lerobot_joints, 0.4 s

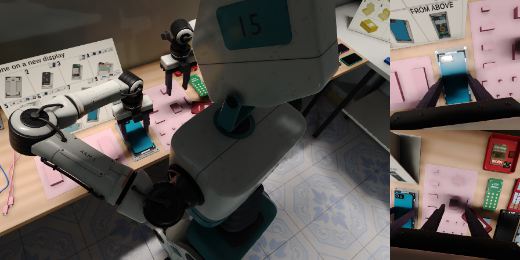R joints 113 38 -104 109 -73 85 -101, 421 -151 926, 0 0 -100, -21 -98 0, 62. L joints 108 25 -111 110 -79 73 -112, 396 75 850, 1 0 -100, -21 -98 0, 74. Torso joints 287. Base. Camera -91 364 1665, 35 -47 -81, -69 -71 12
{"right_j1.pos": 113.2, "right_j2.pos": 38.4, "right_j3.pos": -104.5, "right_j4.pos": 108.6, "right_j5.pos": -72.9, "right_j6.pos": 84.7, "right_j7.pos": -100.8, "right_grip.pos": 49, "left_j1.pos": 108.0, "left_j2.pos": 24.9, "left_j3.pos": -110.6, "left_j4.pos": 110.0, "left_j5.pos": -79.0, "left_j6.pos": 72.9, "left_j7.pos": -111.7, "left_grip.pos": 58, "t1.pos": 286.8, "forward.pos": 0.0, "left.pos": 0.0, "turn_left.pos": 0.0}

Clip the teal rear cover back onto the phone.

{"right_j1.pos": 113.1, "right_j2.pos": 38.4, "right_j3.pos": -104.5, "right_j4.pos": 108.6, "right_j5.pos": -73.0, "right_j6.pos": 84.7, "right_j7.pos": -100.8, "right_grip.pos": 49, "left_j1.pos": 107.8, "left_j2.pos": 25.2, "left_j3.pos": -110.5, "left_j4.pos": 110.0, "left_j5.pos": -78.8, "left_j6.pos": 72.7, "left_j7.pos": -112.0, "left_grip.pos": 67, "t1.pos": 287.0, "forward.pos": 0.1, "left.pos": 0.2, "turn_left.pos": 0.0}
